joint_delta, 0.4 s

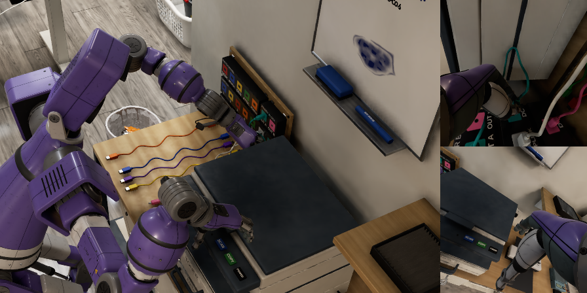R joints 62 87 31 99 -89 115 -172, 340 -481 459, 0 0 -100, 100 0 0, 96, tips 15 -12 123, 21 106 124, 4 106 125, -13 107 122. L joints 127 26 -113 83 64 -19 -19, 689 9 168, 70 7 -71, -9 100 0, 0, tips 15 -36 124, 16 -57 125, 7 -45 63, -10 -43 56. Torso joints 363. Base. Camera -61 -1308 1675, 30 64 -71, 92 -38 4

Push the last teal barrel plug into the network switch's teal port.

L507487476468564527448500t503473488i505527487m500500500r500500500 B500500500
